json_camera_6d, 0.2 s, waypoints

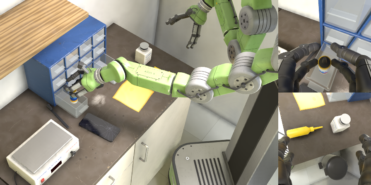R 183 -260 1821, -58 65 48, -58 -75 32, 126, tips 18 -74 147, 18 74 147, -18 74 147, -18 -74 147. L -272 -26 1642, -80 23 55, 23 -74 64, 20, tips 19 18 147, 18 -18 146, -18 -21 147, -18 21 147. Camera 1405, 7 -64 -77
{"right": {"position": [0.183, -0.260, 1.821], "rotation": [-0.571, 0.090, -0.816, -0.577, -0.751, 0.321], "gripper": 0.126, "thumb": [0.018, -0.074, 0.147], "index": [0.018, 0.074, 0.147], "middle": [-0.018, 0.074, 0.147], "ring": [-0.018, -0.074, 0.147]}, "left": {"position": [-0.272, -0.026, 1.642], "rotation": [-0.553, -0.637, -0.538, 0.230, -0.737, 0.636], "gripper": 0.020, "thumb": [0.019, 0.018, 0.147], "index": [0.018, -0.018, 0.146], "middle": [-0.018, -0.021, 0.147], "ring": [-0.018, 0.021, 0.147]}}

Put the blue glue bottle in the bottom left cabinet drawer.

{"right": {"position": [0.183, -0.260, 1.821], "rotation": [-0.570, 0.090, -0.816, -0.576, -0.752, 0.320], "gripper": 0.126, "thumb": [0.018, -0.074, 0.147], "index": [0.018, 0.074, 0.147], "middle": [-0.018, 0.074, 0.147], "ring": [-0.018, -0.074, 0.147]}, "left": {"position": [-0.275, -0.002, 1.670], "rotation": [-0.546, -0.641, -0.540, 0.236, -0.736, 0.634], "gripper": 0.021, "thumb": [0.019, 0.018, 0.147], "index": [0.018, -0.018, 0.147], "middle": [-0.018, 0.000, 0.139], "ring": [-0.018, -0.001, 0.139]}}
